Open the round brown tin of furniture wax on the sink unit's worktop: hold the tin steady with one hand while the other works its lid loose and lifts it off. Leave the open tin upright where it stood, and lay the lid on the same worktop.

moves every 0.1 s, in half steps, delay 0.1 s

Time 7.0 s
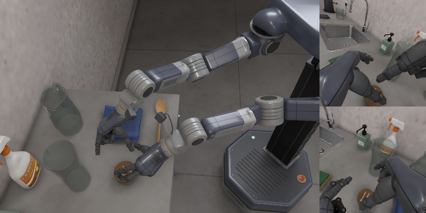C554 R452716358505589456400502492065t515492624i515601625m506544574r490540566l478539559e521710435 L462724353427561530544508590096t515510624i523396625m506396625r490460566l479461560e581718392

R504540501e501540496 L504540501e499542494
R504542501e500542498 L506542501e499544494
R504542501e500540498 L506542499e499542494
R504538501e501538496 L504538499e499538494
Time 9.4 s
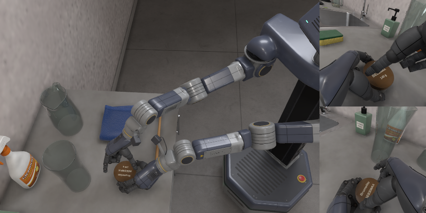C554 R451749358504589455400502494064t515493624i515601625m506544574r490540566l478539559e521741435 L455762357427561531545508589079t515499624i524407625m506405625r490460566l479461560e581744384

R506512501 Lt500496501i500503501m501500500
R506512501 Lt499486500i499509501m500503500r500500498l500500499
R504510501 Lt500469498i499518501m500510499r500500497l500500497
R504508503 Lt502452491i498527499m499520497r500500497
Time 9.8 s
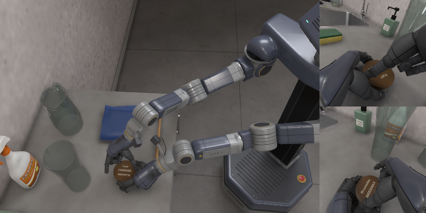C554 R451752358504589455400502494064t515493624i515601625m506544574r490540566l478539559e521743436 L455762357427561531545508589074t516497624i524406625m506410625r490460565l479461558e581744384

R506506503 Lt502450489i498529498m500519497r500500497l501500497
R504504501 L504502499t502449488i498531498m500520497r500500497
L504504499r500500497l501499498
Lr500500497l500499498
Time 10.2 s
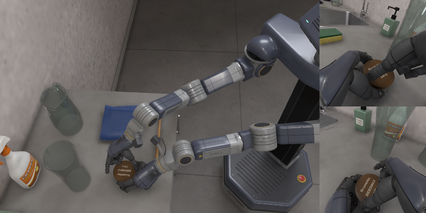C554 R451753358504589455400502494064t515493624i515601625m506544574r490540566l478539559e521744436 L455762357427561532545508589072t516496625i524407625m507411625r491460561l479461555e581743383

Lr500500497l500500498
Lt501450488i497530498l500500498
Lt501452489i497529498m499519497r500499498l500499498
hold
Lt501454490i498528498m500517497r499499499l500499499
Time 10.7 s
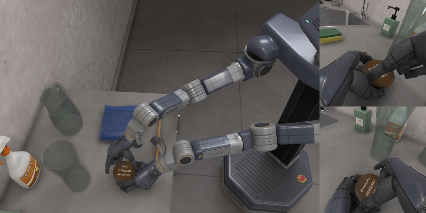C554 R451753358504589455400502494064t515493624i515601625m506544574r490540566l478539559e521744436 L455762357427561532545508589072t517496625i524407625m506411625r491460558l479459552e581743383

Lt500455491m500517498r499499499l500499499
R502498500 Li499527499m500516498
Lt500456491i499526499r500499499
Lt499457492i499525499m500515498r500498499
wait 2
R506506501 Lt499458492
R510514500
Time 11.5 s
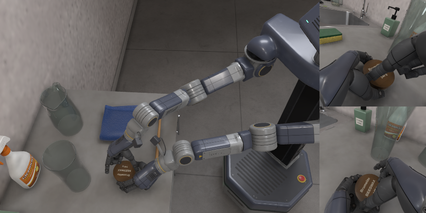C554 R451754358504589455400502494064t515493624i515601625m506544574r490540566l478539559e521745437 L455762357427561532545507589072t516497624i524407625m506411625r490457556l478458551e581743383

R508516502
R506514503
R504512503
R504508503
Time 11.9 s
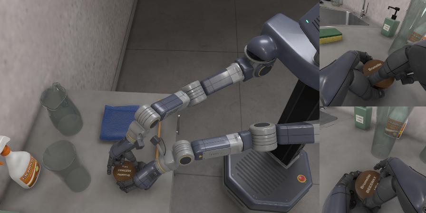C554 R452757359504589455400502494064t515493624i515601625m506544574r490540566l478539559e521748438 L455762357427561532545507589072t516497624i524407625m506411625r490457556l478458551e581743383

hold
R504502501
Rt500504500i500495500
Rt500512500i500487500 Lt498459493i498524499m500514499
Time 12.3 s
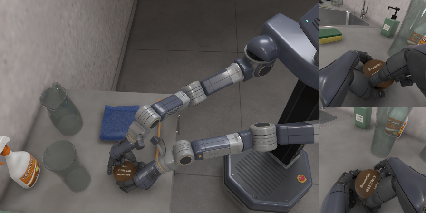C554 R452758359504589455400502494063t516494624i515600625m506544574r490540566l478539559e521749438 L455762357427561532545508589072t516497624i524407625m506411625r490457556l478458551e581744383

Rt499512500i499488500
Rt499504501i500498501
Rt500521502i501481502m500500498r500500498l501501498
Rt502539499i503463498m500500497r500500497
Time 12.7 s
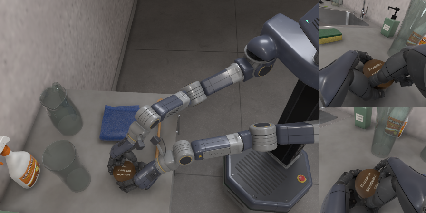C554 R452758359504589455400502494055t515498625i515593626m506544574r490540565l479539559e521749438 L455762357427561532545508589073t516496624i524407625m507411625r490457556l478458551e581744383

Rt502548495i503454494m500500497r500500497l501501497
R502498500m500500497r500500497 Lt499458492i498525499m500515498
R502496500t503548493i504454492m500500497r500500497l500500498
R502492500i504454492m500500497r500500497l500500498
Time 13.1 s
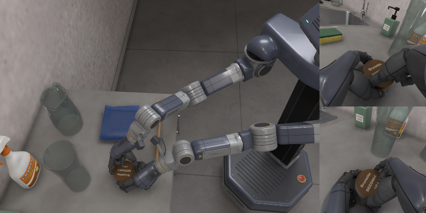C554 R452758359504589455400502494053t515500625i515592626m506544570r490540562l479540556e521749438 L455762357427561532545507589072t516496624i524407625m507411625r490457556l478458551e581743383

R502488500500496500500m500500497r500500497l500500498
R502482498500494500500
R502476500500496500500m500500497r500501497l500501498
R504472501 Lt499459493
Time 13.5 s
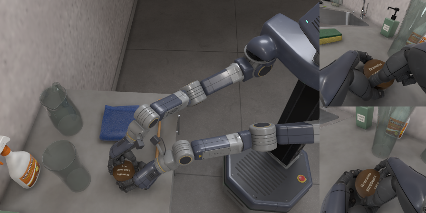C554 R452756359506590456400502491053t515500625i514592626m506544566r490540558l479540553e521747438 L455762357427561531545508589071t515496624i524408625m507410625r490457556l478458551e581743383

R504472501m500500497l500501498
R502480502m500501498r499501499 L508506502t499468496i498518500m499511499
R500482500 Lt498476498i499514501m499508500
R499482496 Lt498481499i499512501m500506500
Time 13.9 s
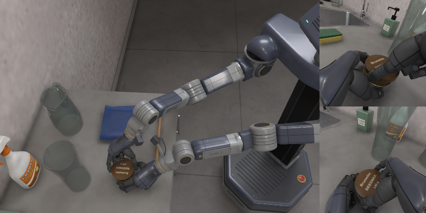C554 R452751359506590456400502491053t516501625i514592626m506545563r490542557l478541551e521743437 L455762357427561532545508589072t515495624i524408625m507409625r490457556l478458551e581744383

R497480493t501546493r500502499l500501499 Lt498479499i499514501m500508500
R494476491 Lt499470497i499520500m500513499
R493472493 Lt500454491i498527498m499521497
R498480498 Lt501451488i498529497m499522496
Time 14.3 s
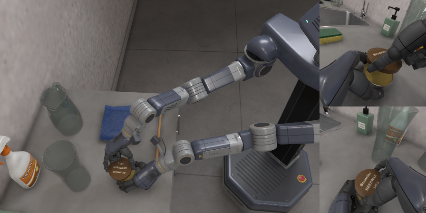C554 R450746357506590456400502491053t516501625i514592626m506545563r490543556l478542550e522737434 L455762357427561532545508589071t516495624i524408625m507410626r490457556l478458551e581744383

Lt501450488i498529497m499523496
hold
Rt500546493m500500499
R499500504t500542495i505457494 Lt500455490i498526498m499519497
R481500523502500502500t499533498i504466498 Lt499464494i499521499m500514498
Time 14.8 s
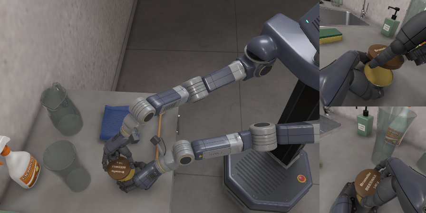C554 R450745357506590456400502491053t515501625i514593626m506545563r490543556l478542550e522736434 L455762357427561532545508589071t516495625i524408625m507410625r490457556l478458551e581744383

R461502545504502503500t500527499i502472499 Lt499470496i499518500m500512499
R447508561504504503500t501523500i500476500 Lt498474497i499516500m500510499
R446518565504504503500t503520501i500479500 Lt498481499i499511500m500507500
R454530556504504503500t503518501i501481500 L506500501t499493500i500504500m500503500
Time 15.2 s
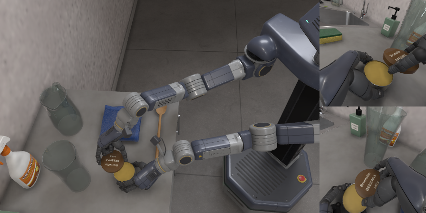C554 R440747368504591458400501493054t513500625i516592626m506545562r490543556l478542550e520734438 L455763357427561532545508589072t516496624i524408625m507409625r490457556l478458551e581744383

R465538544504502503500t503518501i501483500 L506498501t500501500i500499500m500499500
R476540530t501517501i500485501 Lt500502500i500498500m500498500
R486536518t501516501 Lt500502500i500497500m500497500
R496532511i500486501 Lt500503500i500497500m500496500
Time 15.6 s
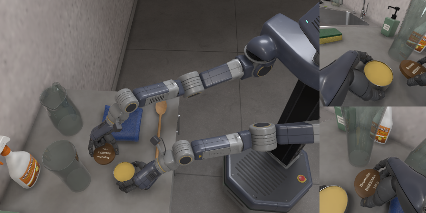C554 R432756377502591460400500494055t515499625i516593626m506545562r490543556l478542550e518738441 L455763357428561531545508589077t516498624i524406625m507407626r490457556l478458551e581744383

R501526506t501515501 Lt500512500i500493501m500489500r500502504l501502502
R502524502 Lt500513499i499493500m499488500r500501504l501503503
R502518500t501514501 Lt500508499i500494499m499493500r500502507l500502505
R504512501i500486501 Lt500501500i500499500m499499500
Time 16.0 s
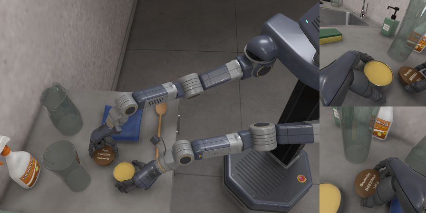C554 R431762378502591460400500494055t515499625i515593626m506545562r490543556l478542550e518742442 L455763357428561531545508589096t516511624i524398626m507396626r490459559l479461554e581744383

R506508501 Lr500500503l500501503
R504504501 Lr500500502l501500502
Lt499499500r500500502
R504502499502500500500 Ll500500502
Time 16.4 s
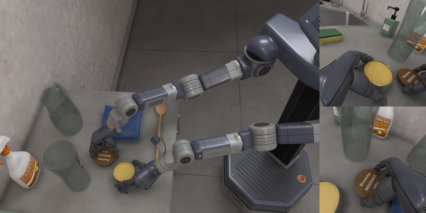C554 R431763378502591459400500494055t516499625i515593626m506545562r490543556l478542550e518742442 L455762357427561531545508589096t516510624i524397625m506396626r490459564l479461558e581744383

Lr500500501
Lr500500501l500500501
hold
L506498501
hold
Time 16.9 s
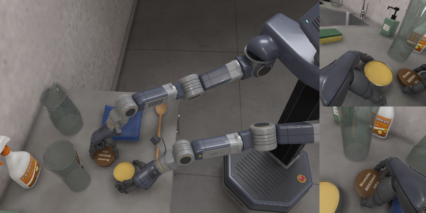C554 R431763378502592460400500494055t516499625i515593626m506545562r490543556l478542550e518742442 L455762357427561531545508589096t515510624i524397625m506396626r490459566l479461559e581744383

L506498501
hold
hold
Rt499510501i501490501 L515488497
Rt499503500i500497500 L524476492
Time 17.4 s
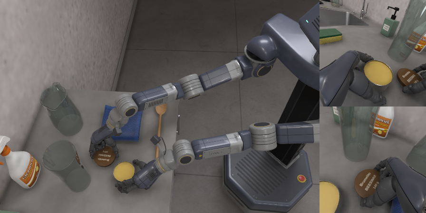C554 R431763378502592460400500494055t516499625i515593626m506545562r490543556l478542550e518742442 L456761357427561531545508589096t515510624i524397625m506396626r490459566l479461559e581745385

Rt500499500i500501500 L533470490
Rt500498500i500502500 L539466489
Rt500497500i500503500 L549460487
Rt500496500i500503500 L558454485
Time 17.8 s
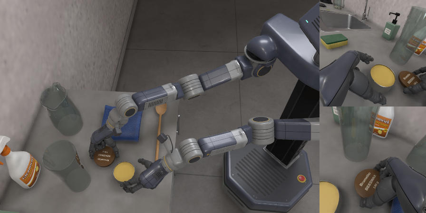C554 R431764378502592460400500494059t517497625i515596626m506545562r490543556l478542550e518742442 L464754355427561531545508589096t515510624i524397625m506396626r490459566l479461559e582749394

Rt499490498i500508498m500499505r500498503l500498503 L565448482
R504498501t498490497i500508498m500499506r500496505l501497504 L571448483e506498534
R506480503t499494498i501508498m500501507r500499505l500499504 L571450483
R507458504t499499500i500503499m500500506r500500503l501499503 L566452485
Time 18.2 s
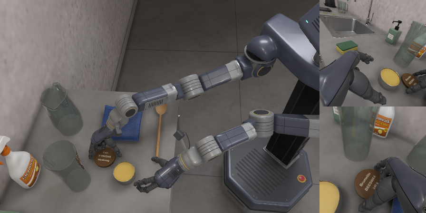C554 R431763378502592460400500494073t515487622i515606624m506544568r490540560l478540554e518742442 L478743351427561531545508589096t515510624i524397625m506396626r490459566l479461559e584749402

R513442509m500500505r500500502e496470507 L558458487
R519436516i500499500r500500502l500500502 L547466489
R527428530m500500502r500500502l500500502 L528480493
R533424537r500500502
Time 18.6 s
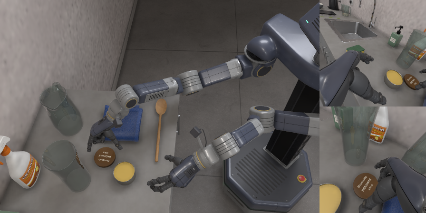C554 R434749382502592460400499494072t515487623i515605623m506544573r490541563l478539557e517738446 L488736349427561531545508589096t515510624i524397625m506396626r490459566l479461559e584748405

R535434541r500500502l501500502
R533448537r500500502
R522472521l500500502
R509490506r500499501l500500501
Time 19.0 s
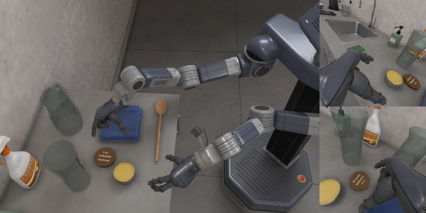C554 R440738389501592460400499494072t515488623i515605623m506544574r490541565l479539559e516737451 L488736349428561531545508589096t515510624i524397625m506396626r490459566l479461559e584748405

hold
hold
hold
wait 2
L502498500
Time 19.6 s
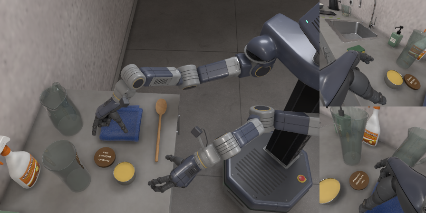C554 R440738389502592460400500494072t515488623i515605623m506544574r490540566l479539560e516737451 L488736349427561531545508589096t515510624i524397625m506396626r490459566l479461559e584748405

hold
L502498500
hold
hold
hold
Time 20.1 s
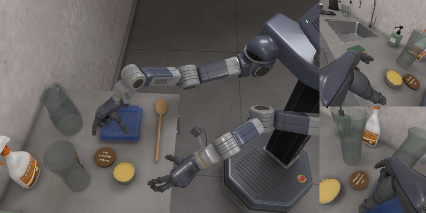C554 R440738389502592460400500494072t515488623i515605623m506544574r490540566l479539560e516737451 L488736349427561531545508589096t515510624i524397625m506396626r490459566l479461559e584748405

hold
hold
hold
hold
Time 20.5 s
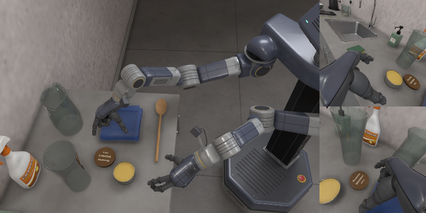C554 R440738389502592460400500494072t515488623i515605623m506544574r490540566l479539560e516737451 L488736349427561531545508589096t515510624i524397625m506396626r490459566l479461559e584748405

done
